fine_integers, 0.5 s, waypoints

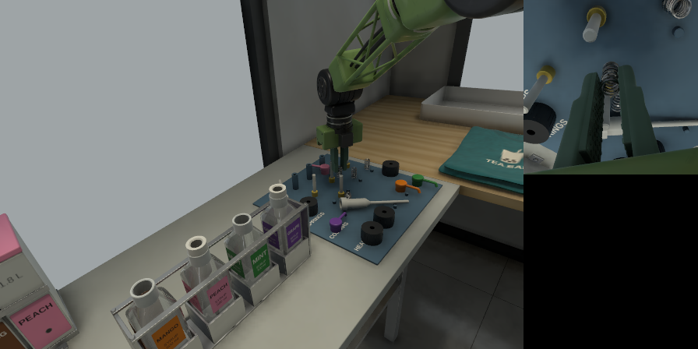R 1026 -222 57, 0 1 -100, -20 -98 -1, 15. Base. Camera 423 266 500, 80 -34 -49, -45 -89 -13
102576,-22222,5687,-31202,3087,-5,1505,0,0,0

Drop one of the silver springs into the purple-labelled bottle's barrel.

95752,-9643,17189,-31374,977,-20,1121,4,11,5
